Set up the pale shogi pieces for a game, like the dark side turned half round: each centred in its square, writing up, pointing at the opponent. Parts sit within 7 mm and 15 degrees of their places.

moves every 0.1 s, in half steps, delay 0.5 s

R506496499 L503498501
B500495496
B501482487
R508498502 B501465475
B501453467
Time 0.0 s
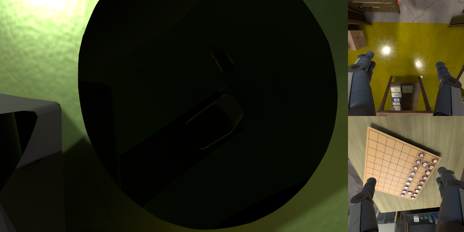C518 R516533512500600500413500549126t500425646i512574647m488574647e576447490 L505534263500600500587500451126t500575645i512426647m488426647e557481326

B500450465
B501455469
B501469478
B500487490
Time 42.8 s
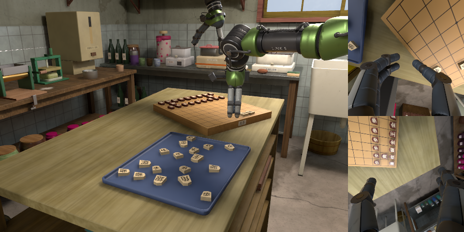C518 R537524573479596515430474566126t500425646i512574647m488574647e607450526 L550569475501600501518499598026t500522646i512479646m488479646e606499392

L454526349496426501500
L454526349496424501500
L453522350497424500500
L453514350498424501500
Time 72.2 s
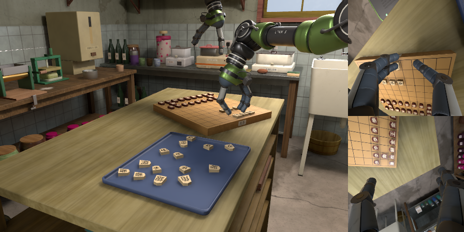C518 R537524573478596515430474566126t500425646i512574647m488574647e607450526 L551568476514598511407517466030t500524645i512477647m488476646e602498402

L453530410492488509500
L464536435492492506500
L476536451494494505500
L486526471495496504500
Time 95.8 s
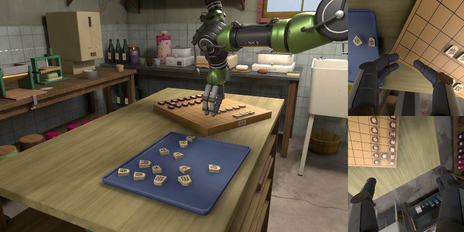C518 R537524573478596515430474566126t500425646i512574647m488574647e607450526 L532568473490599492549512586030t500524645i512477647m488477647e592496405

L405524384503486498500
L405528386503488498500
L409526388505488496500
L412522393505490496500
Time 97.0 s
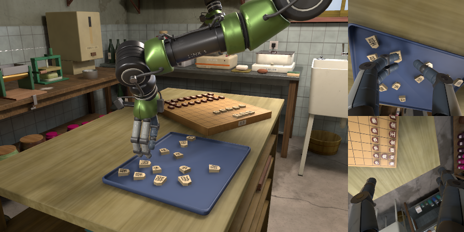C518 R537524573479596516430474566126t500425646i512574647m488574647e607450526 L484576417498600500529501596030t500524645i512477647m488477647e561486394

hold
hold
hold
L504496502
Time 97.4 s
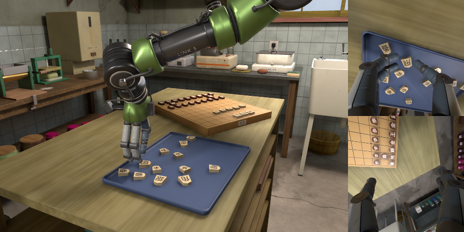C518 R537524573479596516430474566126t500425646i512574647m488574647e607450526 L480576413499600500528500596030t500524645i512477647m488477647e554482392

L505496504
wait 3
L504512502
L504524505
L504528505
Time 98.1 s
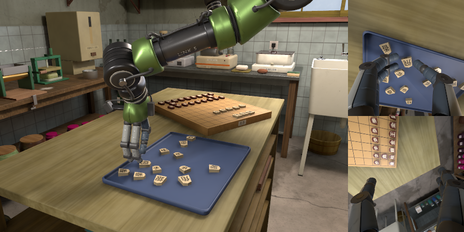C518 R537524573479596516430474566126t500425646i512574647m488574647e607450526 L480576413499600500528500596030t500524645i512477647m488477647e555482392

L502522503
hold
hold
L504498499
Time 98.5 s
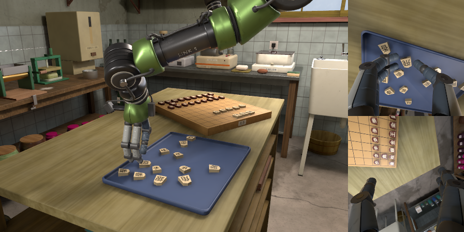C518 R537524573479596516430474566126t500425646i512574647m488574647e607450526 L481577413498600500528501596030t500524645i512477647m488477647e554482392

hold
hold
Lt500496500i500505500m500504500
L504500499500502500500m500505500
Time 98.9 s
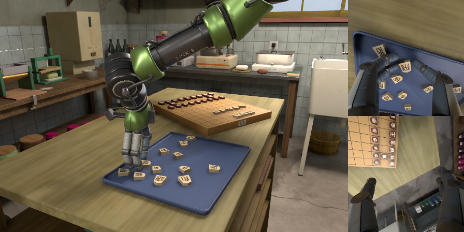C518 R537524573479596516430474566126t500425646i512574647m488574647e607450526 L481581414499600500528500596030t500524645i512477647m488477647e550478393

Lt500496500i500506500
L504502499500504500500t500496500m500504500
Lt500497499i500503499m500502499
Lt500496499i500504499m500503499
L504502499500502500500t500496499m500503499
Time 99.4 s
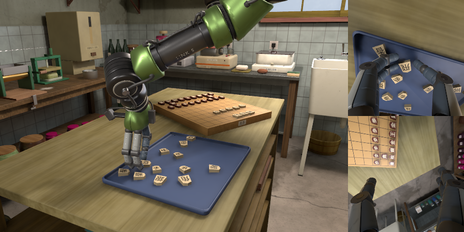C518 R537524573479596516430474566126t500425646i512574647m488574647e607450526 L481581414499600500528501596029t500524645i512478647m488478647e550478393

L504498499
L504488499500498500500
L506474501
L510464507501502504500m500504499
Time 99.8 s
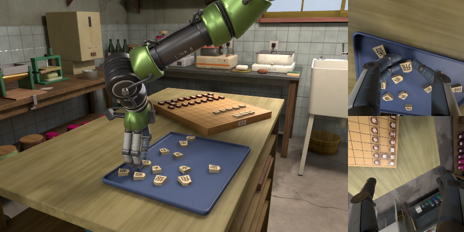C518 R537524573479596516430474566126t500425646i512574647m488574647e607450526 L481581414499600500529500596021t500520645i512483647m488481647e548477393

L518460514500514507500t500499500
L533470528502532509500
L546482541500550510500
L562490559500568513500
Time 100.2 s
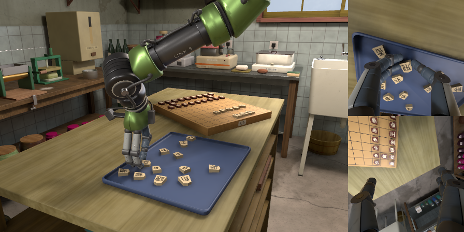C518 R537524573479596516430474566126t500425646i512574647m488574647e607450526 L481581414499600500530500595018t500519645i512486646m488482646e548477393

L573492570499584516500
L582484579497596520500
L587478582497602522500
L589472586495606524500
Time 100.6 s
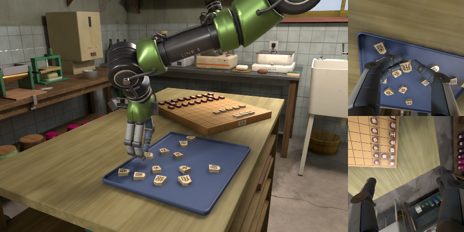C518 R537524573479596516430474566126t500425646i512574647m488574647e607450526 L483576416496600501536501593018t500519645i512486646m488482646e558484393

L592470586494608522500
L589472586491608522500t500497499
L589478586490608520500
L588486587487608520500t500496499
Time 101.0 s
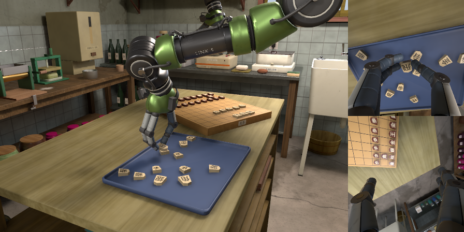C518 R537524573479596516430474566126t500425646i512574647m488574647e607450526 L492574425489599503569505572018t500519645i512486646m488482646e569490397

L588492587486608518500
L586496588486608518500
L586498585484610515500m500504499
L586498585482610513500
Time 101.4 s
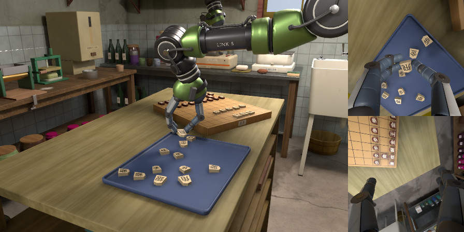C518 R537524573479596516430474566126t500425646i512574647m488574647e607450526 L507570440479597511597519517018t500519645i512486646m488482646e582495401

L586500585481610512500
L586502588480608510500
L586502588479610508500t500499500
L584502589478610507500
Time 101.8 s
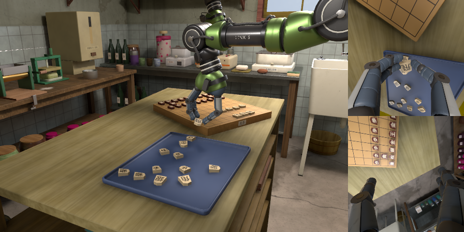C518 R537524573479596516430474566126t500425646i512574647m488574647e607450526 L524567458477595519579530447017t500518645i512486646m488482646e590496404

L586502588476610505500
L586502588475608504500t500497499
L586502585477608502500
L582500583478604501500
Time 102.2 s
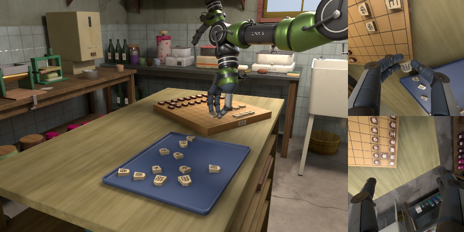C518 R537524573479596516430474566126t500425646i512574647m488574647e607450526 L538568473483596521527525407017t500518645i512486646m488482646e594496408

L577500580480600500500
L570500570483588500500
L559500558487574500500
L545508544492554499500
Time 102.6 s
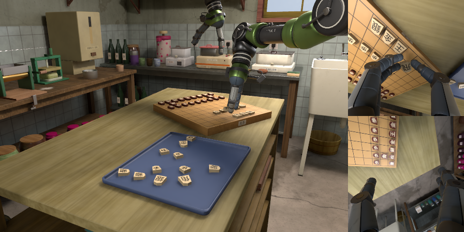C518 R537524573479596515430474566126t500425646i512574647m488574647e607450526 L551568487491598517470513406018t500519645i512486646m488482646e597494418

L533516530496538498500
L520526517496524498500
L512528509
L504524502499506498500
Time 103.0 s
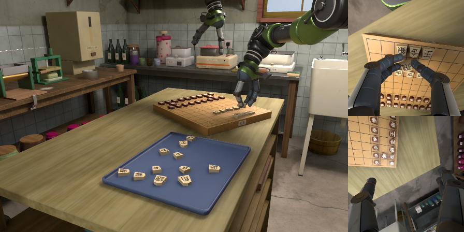C518 R538524573478596515430474566126t500425646i512574647m488574647e607450526 L567569503498600505416501445017t500518645i512486646m488482646e600491427

L502516499
L500508497
hold
hold
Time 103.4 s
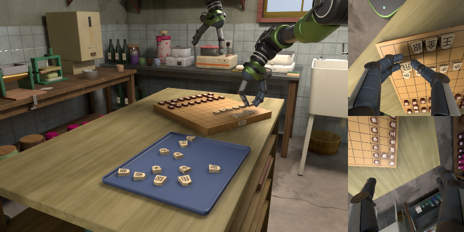C518 R538524573478596515430474566126t500425646i512574647m488574647e607450526 L574571509499600500404500470017t500518645i512486646m488482646e602488432

L500498497
hold
hold
hold
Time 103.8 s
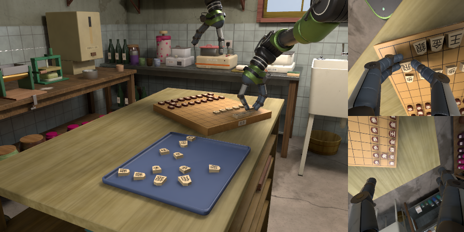C518 R537524573478596515430474566126t500425646i512574647m488574647e607450526 L574575510500600500404500473017t500518645i512486646m488482646e602487435

L499498496
L498498494
L498500494
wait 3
Lt500499500m500502500
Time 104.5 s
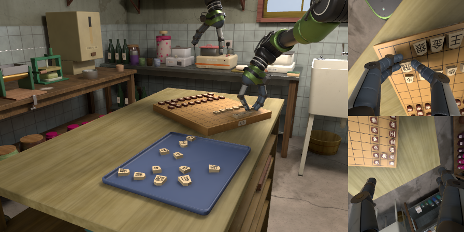C518 R538524573478596515430474566126t500425646i512574647m488574647e607450526 L574575510500600500404500473017t500518645i512486646m488482646e602487435

Lt500499500m500501500
L500498497500502500500t500501500i500498500m500499500
L500496497t500503500i500497500m500497500
L500486497t500504500i500495500m500496500
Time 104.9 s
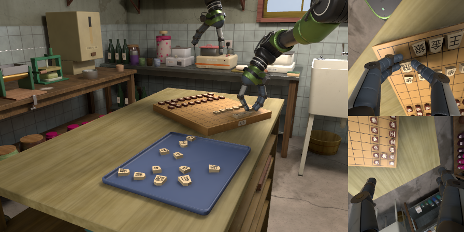C518 R538524573478596515430474566126t500425646i512574647m488574647e607450526 L574575509500600500404500473017t500518645i512486646m488482646e602487434

L499474496500498500500t500504500m500496500
L496466488i500494501m500498500
L489466476500500500500
L476476455500504500500t500501500
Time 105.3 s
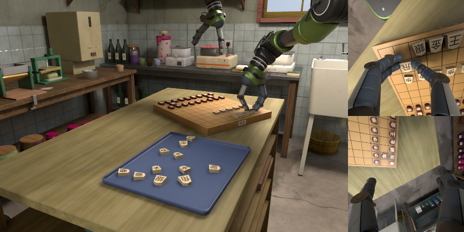C518 R538524573478596515430474566126t500425646i512574647m488574647e607450526 L574575509500600500404500473019t500519645i512486646m488481647e602487434

L464486435500506500500i500498500
L450496410500508500500
L438498394500508500500
L431498382500508500500
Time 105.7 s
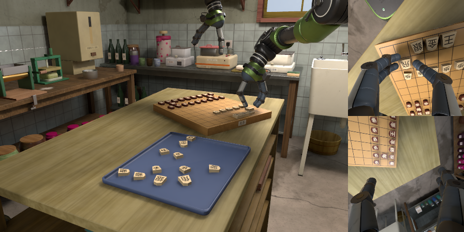C518 R538524573478596515430474566126t500425646i512574647m488574647e607450526 L573571509500600500404500473028t500524645i512480646m488477647e602488433

L428498374
L427500370
L426500368
L426500368
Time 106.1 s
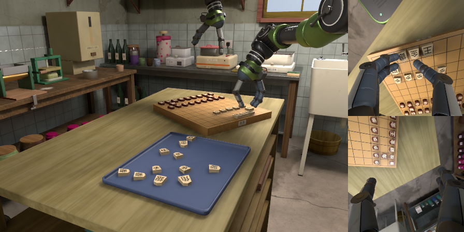C518 R538524573478596515430474566126t500425646i512574647m488574647e607450526 L567569497500600500403500477030t500524645i512477647m488477647e602493421

L424498369
L424498369498496501500
L424500369498494501500
L427506370498492501500
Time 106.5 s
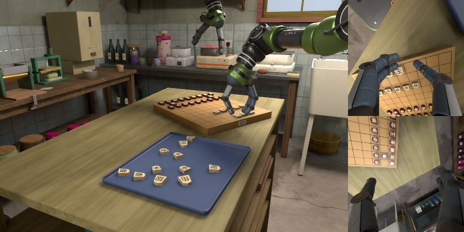C518 R537524573479596515430474566126t500425646i512574647m488574647e607450526 L554569476501600500402501479030t500524645i512477647m488477647e603498403

L426510371498492501500
L426518371498492501500
L426524371498492501500
L427528372
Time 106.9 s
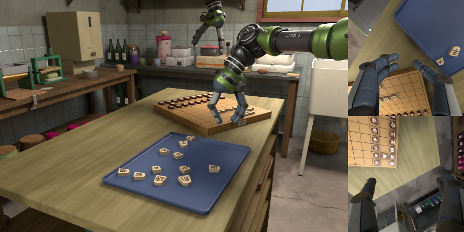C518 R537524573478596515430474566126t500425646i512574647m488574647e607450526 L540569453501600500402501478030t500524645i512477647m488477647e608499390

L432526379498494501500
L438520394
L448514411498496501500
L460508433
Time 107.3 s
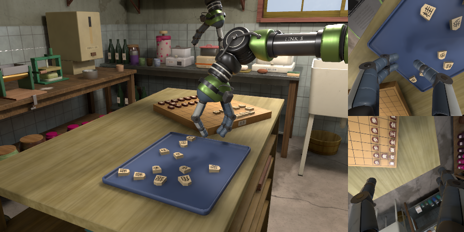C518 R537524573478596515430474566126t500425646i512574647m488574647e607450526 L527571431502600500403501474030t500524645i512477647m488477647e613499386

L471502452
L486502471
L492498483
hold
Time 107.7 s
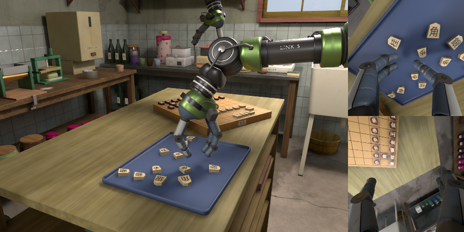C518 R537524573478596515430474566126t500425646i512574647m488574647e607450526 L516575411502600500404502471030t500524645i512477647m488477647e612499388

L500498497
hold
hold
hold
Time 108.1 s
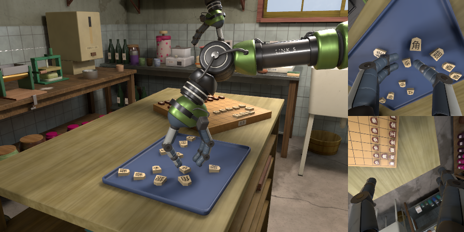C518 R537524573479596516430474566126t500425646i512574647m488574647e607450526 L511576403502600499405501470030t500524645i512477647m488477647e609499389

hold
L503498500
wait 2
L502506506t500498499i500502499m500502499
L502512509498498501500t500495499i500504499m500504499
L502520509t500498500i500501500m500502500
L502522503t500497500i500502500m500503500
L503522500t500501501i500499501m500499501
L502518499m500499500
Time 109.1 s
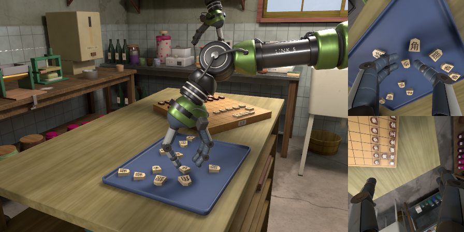C518 R537524573479596516430474566126t500425646i512574647m488574647e607450526 L511576402501600499405501470030t500524645i512477647m488477647e609499389

L502510499
Lt500501500m500499500
hold
Lt500502500
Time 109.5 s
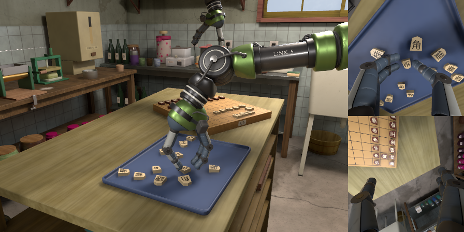C518 R537524573479596516430474566126t500425646i512574647m488574647e607450526 L510579403501600498405500469024t500521645i512479646m488480646e608499390

hold
Lt500497500i500505500m500504500
Lt500496500
Lt500496500i500506500m500505500
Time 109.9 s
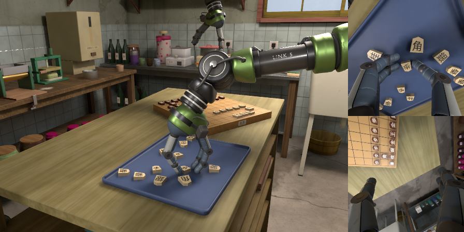C518 R537524573479596516430474566126t500425646i512574647m488574647e607450526 L510581403501600498405500469026t500522645i512478647m488479646e607499390

L502502499503502500500t500495500i500505500m500505500
Lt500498499i500502499m500501499
L502504499500502500500t500496499i500504499m500503499
L504504499500502500500
L504502499
L504500499500502500500
L504490499499500498500
